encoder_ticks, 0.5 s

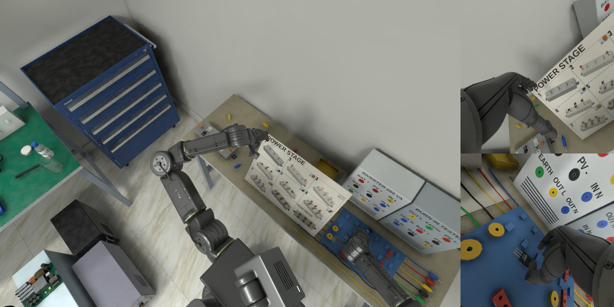R joints 95 49 -117 119 41 -64 81, 508 -181 34, 1 -12 -99, 100 8 0, 17, tips 14 19 91, 14 60 91, 5 37 63, -8 34 56, -18 33 50. L joints 145 78 -116 119 89 -81 40, 448 331 312, 0 0 -100, -100 0 0, 81, tips 13 10 103, 18 -89 104, 3 -90 105, -11 -90 102, -24 -88 86. Torso joints 676. Base. Camera 51 11 1211, 29 37 -88, 71 -70 -7
3131,2603,720,3397,2511,1317,2969,17,14,19,91,14,60,91,5,37,63,-8,34,56,-18,33,50,3703,2937,728,3400,3066,1124,2502,81,13,10,103,18,-89,104,3,-90,105,-11,-90,102,-24,-88,86,676,0,0,2048

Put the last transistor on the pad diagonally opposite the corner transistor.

3080,2590,711,3370,2455,1335,2996,17,15,19,91,14,60,92,5,36,62,-9,34,55,-18,33,50,3700,2942,725,3406,3061,1128,2504,81,13,10,103,18,-89,104,3,-90,105,-11,-90,102,-24,-88,86,680,0,0,2048
